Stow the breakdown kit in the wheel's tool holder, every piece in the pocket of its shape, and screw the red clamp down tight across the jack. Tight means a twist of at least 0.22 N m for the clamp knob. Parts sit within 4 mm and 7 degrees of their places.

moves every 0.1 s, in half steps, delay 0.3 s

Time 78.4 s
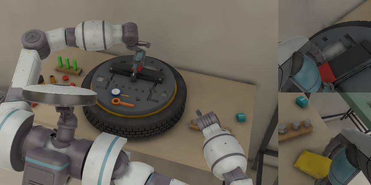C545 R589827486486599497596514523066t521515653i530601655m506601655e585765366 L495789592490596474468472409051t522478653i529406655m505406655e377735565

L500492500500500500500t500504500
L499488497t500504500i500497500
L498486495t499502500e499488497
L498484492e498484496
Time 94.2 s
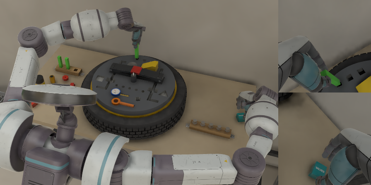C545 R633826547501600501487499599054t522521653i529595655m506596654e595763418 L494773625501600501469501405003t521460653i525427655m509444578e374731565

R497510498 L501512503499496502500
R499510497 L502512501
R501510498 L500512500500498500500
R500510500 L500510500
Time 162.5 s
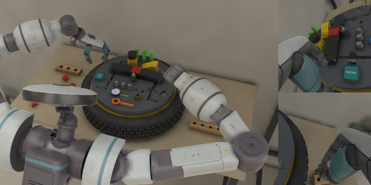C545 R551789540501600501575499567003t521542653i524575655m509555579e594743421 L439781597501600501405501470051t522478653i530406654m506406655e312742548

R396478538e466458600 L398544470497496501500
R395482539e457458604 L399542471497494501500
R396482538e451460603 L399542471499494502500
R394482537e444462602 L399542471499494502500
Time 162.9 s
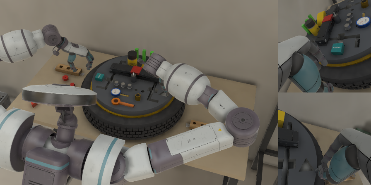C545 R530783547501600501574499567003t521542653i524575655m509555579e590733441 L417790591501600501406501467050t522478653i530407654m506407654e293748535

R396486538e443466596 L398542470500494500500
R401498536e440476593 L399540471498494499500
R414516530e447488581 L399542471497494501500
R448538519e468504553 L400542469499494502500
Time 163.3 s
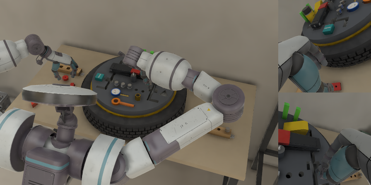C545 R508779555501600501575499567003t521542653i524575655m509555579e580725463 L396799585500600501407501462050t522478653i530407654m506407654e278754518

R479544509 L400540469500494500500
R498530499t504517495m500501500 L401540467500494500500
R501508498 L404544471499494502500
L409554474
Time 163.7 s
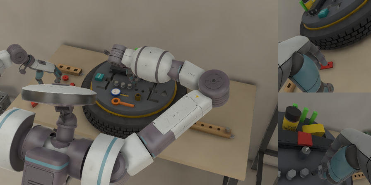C545 R493784561501600500575499567003t521542653i524575655m509555579e569722479 L374808579501600501409501458050t522478653i530407654m506407654e266758498

L422562479499496502500e482512435
L452564487e489510459
L482552495e494506485
L497530498
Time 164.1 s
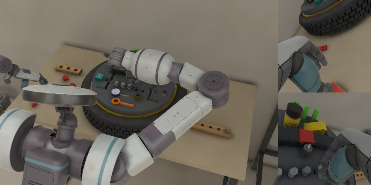C545 R493786560500600501574499567003t522542653i524575655m509556579e570724480 L355818572501600501411501455050t522478653i530407654m506407654e259761478

hold
hold
hold
R500502500501500498500
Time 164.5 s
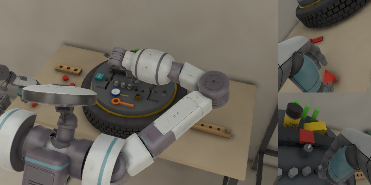C545 R493786561500600501574499567003t522542653i524575655m509556579e570724480 L351827571500600501411500454050t522478653i530407654m506407654e258763472

R501506498502502497500 L501504498498500499500
R501510498504504498500 L501508498
R500510500 L499510497
R500510500 L498510499
R500510500 L500510500
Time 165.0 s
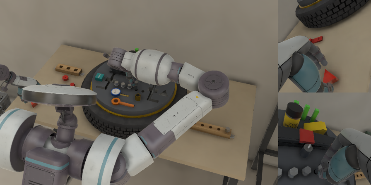C545 R493787560501600501575498566003t522542653i524575655m509556579e569724481 L351827571500600500411500454050t522478653i530407654m506407654e258763472

R500512500 L500510500
R500512500 L500510500
R500510500 L500510500501498498500
R500510500 L500508500
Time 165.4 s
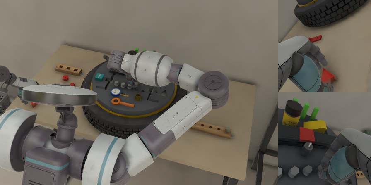C545 R493789560502600502576497565003t522542653i524575655m509556579e569725481 L350830571500600500411500454050t522478653i530407654m506407654e258763473

R501512498 L498508499500500500500
R501512498
R500512500
R500510500e496498502
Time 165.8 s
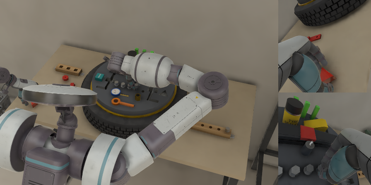C545 R493791561502600502576497565003t522542653i524575655m509556579e569726482 L350832571501600500412501453050t522478653i530407654m506407654e258762472

R500510500
hold
hold
R500500500
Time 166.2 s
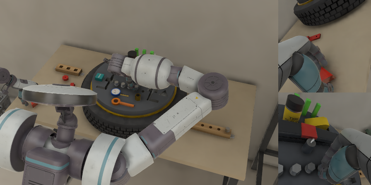C545 R493794560502600502576497565003t522542653i524575655m509556579e570727482 L350832571501600500411501454050t522478653i530407654m506407654e258762472

hold
hold
hold
hold
hold
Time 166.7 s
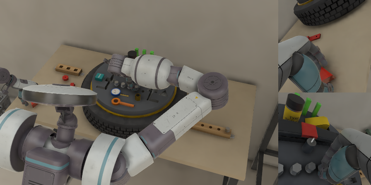C545 R493794560502600502576497565003t522542653i524575655m509556579e570727482 L350832571501600500411501454050t522478653i530407654m506407654e258762472

Rt502511497i501489497 Lt500498500i500501500m500502500
Rt500503499i500497499 Lt500495500i500504500m500504500
Rt500499500i500501500
Lt500496500i500504500m500504500
Rt500499500i500501500 Lt500497500i500504500m500504500
Lt500497500m500504500
Rt501496500i500503500 Lt500497500i500503500m500504500
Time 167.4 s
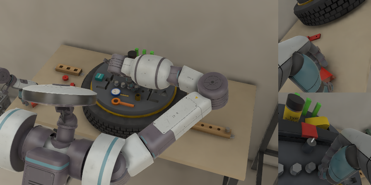C545 R493794560502600502576497565005t522541653i524576655m509556579e570727482 L350832571501600500411501454043t522474653i530410654m506410654e258762472

Rt500493499i499507499m500498504 Lt500497500i500503500m500504500
Rt500494500i499506500m500497506 Lt500496500i500503500m500504500
Ri499503500m500498509 Li500503500m500504500
Rt500499500m500500508 Lt499496500i500503500m500504500
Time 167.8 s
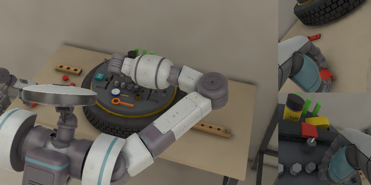C545 R493794560502600502576497565007t522539653i524578655m509556579e570727482 L350832571501600500411501454036t522471653i530414654m506415654e258762472

Lt499496500i500503500m500504500
Rt500501500m500502504 Lt499501500i500504500m500499500
Rm500500503 Li500504500
Rm500501503 Li500504500
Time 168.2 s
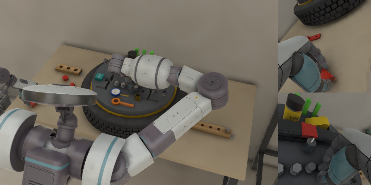C545 R493795560502600502576497565015t522533653i523583655m509553588e570727482 L350832571501600500411501454029t522468653i530418654m506419654e258762472

Li500505500
Li500505500
Li500505500
Li500506500
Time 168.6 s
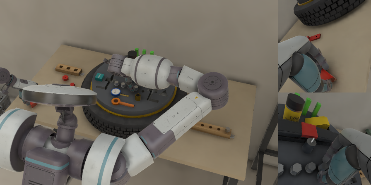C545 R493795560502600502576497565014t522534653i523583655m509554593e570727482 L350832571501600500411501454029t521469653i530421655m506418654e258762472

Li500506500
Lt501496500i500503499
Lt502484497i499509497m500504499
Lt503472492i499515493m500508497
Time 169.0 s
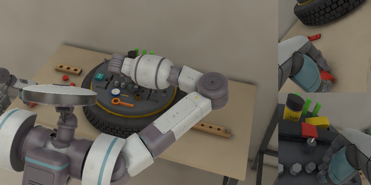C545 R493794560502600502576497565014t522534653i523583655m509555593e570727482 L350832571501600500411501454027t521470653i530426655m506418654e258762472

Lt503468490i499519492m500511496
R500494500 L500492500t502477493i499515494m500509497
R500474500 L503470499t503480494i499512495m501508497
R503448499 L512446500500498500500
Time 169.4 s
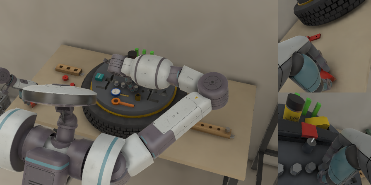C545 R493795560502600502576497565014t522534653i523583655m509555593e570727482 L350832571501600500411501454022t521466653i530428654m506418654e258762472

R506420497e500462479 L539430497500494500500
R521418491t500498500i500501500 L566426494500492500500
R557458481t500497500i500502500 L589438493500490500500t503478494i499514495m501509497
R590506471e553522422 L602452491500488500500t503475492i499516494m501511496
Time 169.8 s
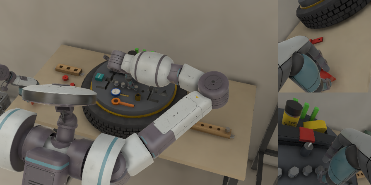C545 R493787560502600502576497565014t522534653i523583655m509555593e570725481 L352825571501600500412501453022t521466653i530428654m505418654e258762472

R605530465e561534408 L609458490500486500500t504472491i499518493m501512496
R603530464e558540406 L607456490500486500500t504471491
R599528464e551540407 L604456490500486500500
R599530464e546540402 L604458490500486500500
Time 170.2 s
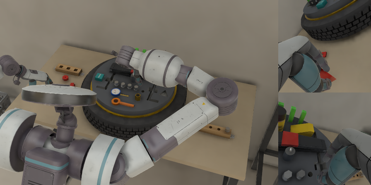C545 R506781556502600502576497565018t521531653i523585655m509555593e576723470 L371813569501600500416501446021t520465653i531429654m506419654e260761482

R600530465497500501500e542544402 L604458490501486498500
R602530466e535542402 L607458490501488498500
R603530464500498500500e529544399 L607456490500488500500e564466605
R600528465e524544401 L604456490500486500500e574460604
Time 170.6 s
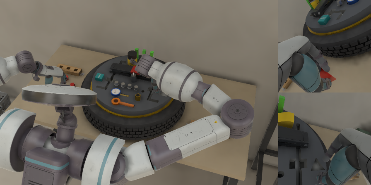C545 R527787548502600502576497566018t521531653i523585655m509555593e587731450 L393803567501600500422501437021t520465653i531429654m506419654e267758500

R600528465e518542404 L604458490500486500500e583462597
R600530465500500500500e512542410 L604462490500486500500e591464600
R600530465e507540410 L606464491500486500500e600456596
R601530463e503536414 L609466490501486498500e609454587
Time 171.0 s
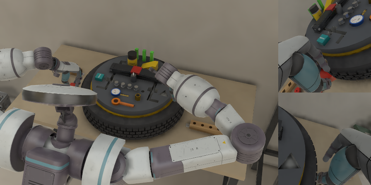C545 R549793541501600501575498566018t521531653i523585655m509555593e593741429 L415794564501600500429501430021t520465653i531429654m506419654e280752521

R601528463 L612472490503488499500e615456581
R600528465500500500500 L612476490502488501500
R600530465 L612480490500486500500
R600530465 L612480490501486498500e629464557
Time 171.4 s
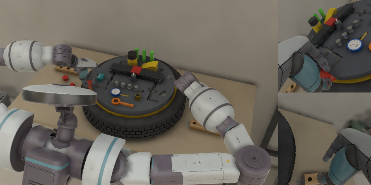C545 R570799534501600501575498566018t521531653i523585655m509555593e595749410 L438787562501600500436501423021t520465653i531429654m506419654e301743541

R600530465 L612486490501488498500e630462546
R596532465 L613488488500488500500
R590542466500500500500 L613494488500486500500t506473491m501512495
R575552473 L614498489503486499500t506476492i498515494e633476525
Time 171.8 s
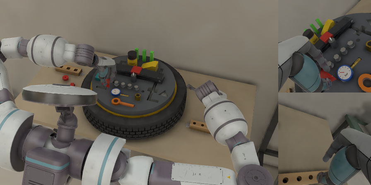C545 R591805526501600500575499566018t521531653i523585655m509555593e594756396 L461783560501600500444501417020t520464653i531429654m505419654e327736555

R546556484 L613500491503486499500t507473491i498516493e631480517
R520550493 L612498490501488498500i498517493e631484508
R504528498 L612498490501488498500e631486501
L613496491501486498500t507473491m502512495e630486493
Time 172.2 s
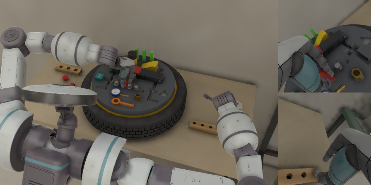C545 R608814520501600500575500566018t521531653i523585655m509555593e592759387 L486781557501600500452501412019t519464652i531429654m505419654e355730563

L613498488501486498500e627488487
L610502489501488498500e624492481
L604512490503488499500
L587528492501490498500
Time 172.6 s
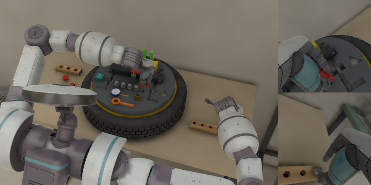C545 R610820520501600500575499566018t521531653i523585655m509555593e592760385 L509781555501600500461500408019t519464652i531429654m505419654e383726563

L551544495501494498500
R499500502 L518546501e523522499
L499530502t508474491i498516493e501510503
L497508501t508475492
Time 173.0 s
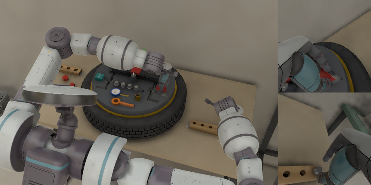C545 R610820520501600500575499566018t521531653i523585655m509555593e592760385 L530785553501600500469500405019t519464652i531429654m505419654e407727559

Lt508479494i498513495m501511496
Lt507482495i498511496m501510496
Lt507482495
hold
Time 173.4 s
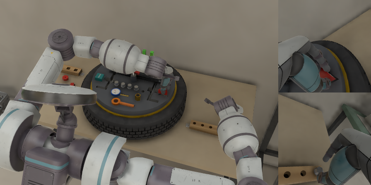C545 R609819520501600500575499566018t521531653i523585655m509555593e592760386 L530790553502600500469501405019t519464652i531429654m505419654e409730559

R500502500
R498508499501500503500
R498512499 L500502500498498499500
R500512500 L501506503496494495500
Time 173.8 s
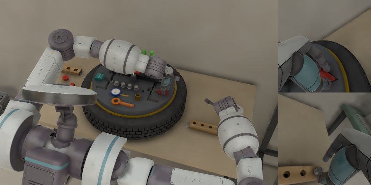C545 R610820520501600500575499566018t521531653i523585655m509555593e592760386 L530790553502600500469501405019t520464652i531429654m504419654e409730559

R500510500 L501510503496494495500
R500510500 L501510503
R500510500 L502510501
R500512500 L501510498
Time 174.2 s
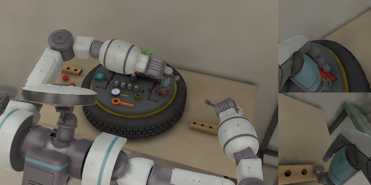C545 R609822520500600501575500566018t521531653i523585655m509555593e592760385 L530791553504600499472500404019t520464652i531429654m504419654e409731560

R500512500 L500510500
R500512500 L500510500t507481495i498512495m502510496
R500510500 L500510500t507480494i498513495
R500510500 L500510500t507482495i498512496
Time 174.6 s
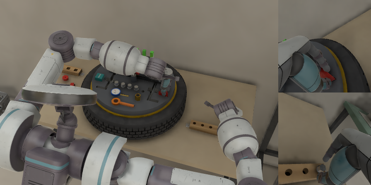C545 R609824520500600501575500566018t521531653i523585655m509555593e592760386 L531793553504600498472499404019t520464652i531429654m504419654e409733560

R500508500
L498504499
hold
hold
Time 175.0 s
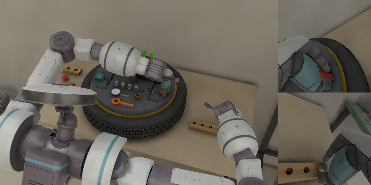C545 R609827520500600501575500566018t521531653i523585655m509555593e592760386 L531795553504600498472499404019t520464652i531429654m505419654e409734560

Rt500502500i500498500 Lt506482495m502509496
Rt500505500i500494500 L500500500t503492498i499505498m501504498
Rt500508500i501491500 Lt500501500i500499500m500499500
Rt500510500i501489500
Rt500510500i501493500 Li500499500
Rt500504500i501495500 Lt501501500i500499500m500499500
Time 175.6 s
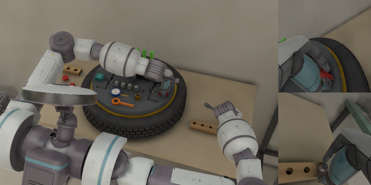C545 R609827520500600501575500566016t522533653i523583655m509555593e592760386 L531795553504600498472500404019t520464653i531429654m505419654e409734560

Rt500503499i501493498m500500499 Lt501502500i500498500m500498500
Rt501508496i502487495m500499496 Lt501506500i499493500m501494500
Rt502515495i503483494 Lt501509500i499484500m501490500
Rt502517494m500500496 Li498481499m502489500
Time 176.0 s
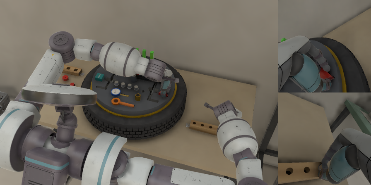C545 R609827520500600501575500566004t521540654i524576656m509555593e592760386 L531795553504600498472499404023t520466653i532427654m504418654e409734560

Rt502517495i502484495m500500496 Li499489500m501495500
Rm500500496 Lt500501500m501500500
Ri502483494m500500496 Lt500500501m500503501
R500484500 L500484500i500501500m500503500
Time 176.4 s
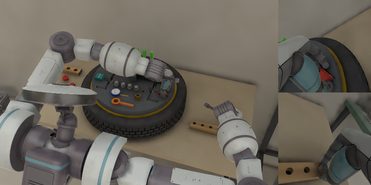C545 R609827520500600501575500566003t521540653i525573655m509554589e592760386 L531795553504600498472499404042t521474653i530413654m505408654e409734560

R500462500m500500496e501502498 L500460500m500501500e496476495
R498434499 L484434507501502498500t500496500i500503500m500503500e476464498
R493414501t503516495m500500496 L463422513501508498500t500495500i500504500m500505500e450462504
R471412511 L432436526500516500500i500504500e414476513
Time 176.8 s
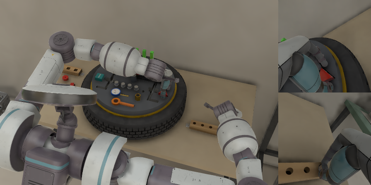C545 R609826520500600501575500567003t521540653i524573655m509554585e592760386 L531794553504600498472499404045t521475653i530409654m506408655e409734560

R439432523 L410466536500522500500t500496500i500502500m500501500e385494520
R418452531m500501498 L396488545500524500500t500500499i500499500m500501500e371512521
R409458535 L395488546500526500500t500501500i500501500e369510513
R405464534e509472553 L396492542499526502500t500501500e365518506
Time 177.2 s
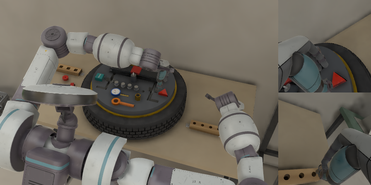C545 R607810520500600501575499566003t521540653i524573655m509555580e592759386 L524780556504600499466500406037t521471653i530413654m506413654e399727561

R405466534e508468560 L397490540499526502500e371522500
R407464535e507466564 L396494542500524500500e373524492
R404466535e505468567 L395500544500524500500e374528486
R404464535e502464573 L396506542500526500500e376532480
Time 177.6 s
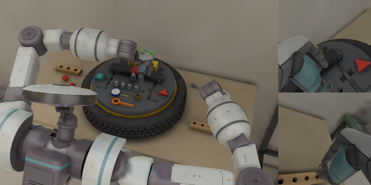C545 R589801527500600501575499566004t521540653i524573655m509556578e594756395 L502778565504600499450501414036t521470653i530414654m506414654e372729564

R405464534e499460575 L397510540500526500500e382532477
R405464534 L397514543502524501500
R405464534 L396516542501524503500
R407464535 L398516541499526502500
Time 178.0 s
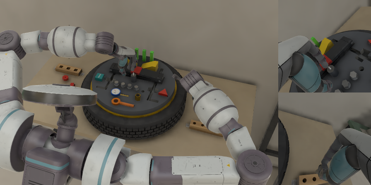C545 R569794534500600501575499566004t521540653i524573655m509556578e595748409 L480777574503600499435501424035t521470653i530414654m506414654e345735562

R405466534e483454587 L398518541500526500500e403534456
R405466534e478450587 L398522541500526500500e413528455
R405468534t504516495e472452590 L398526541499526502500e423528454
R404474535e468456592 L401532540499526502500
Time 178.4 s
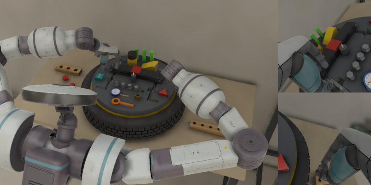C545 R549786541500600501575499566004t521540653i524573655m509556578e594741426 L458780583502600500422502438035t521470653i530414654m506414654e322743555

R401484536e463458594 L401538540500524500500
R400488535e457462595 L404542540500524500500
R399490537500498500500e454466593 L404544540499526502500
R408500533e452474588 L410552536501526503500
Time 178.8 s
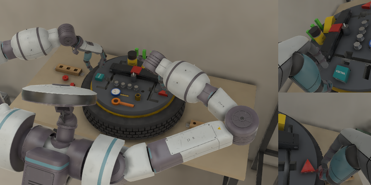C545 R529780548500600501575499566004t522540653i524573655m509556578e588731445 L437786592502600500411502454035t521470653i530414654m506414654e305749545

R421516529e456486578 L415562532501526503500
R447534520e471500555 L426572529502526501500
R476546509 L434584527500526500500
R497536501 L446592522499524502500
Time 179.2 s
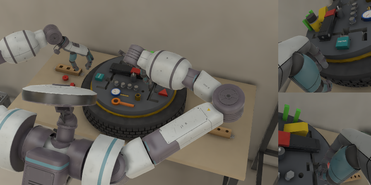C545 R508778555500600501574499567004t522540653i524573655m509556578e579723464 L417795600501600500404501470035t521470653i530414654m506414654e295756537

R501518498 L456596517501520503500
R501502498 L471586511502512501500
L484570505500506500500e502514501
L495542502e502506501
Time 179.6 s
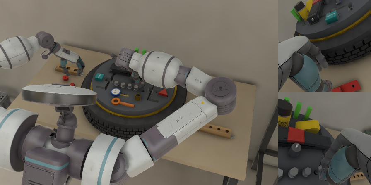C545 R501786558500600501574500567004t522540653i524573655m509556578e575725472 L403812606501600500401501489035t521470653i530414654m506414654e291763533

L502516501
hold
R500500500
hold
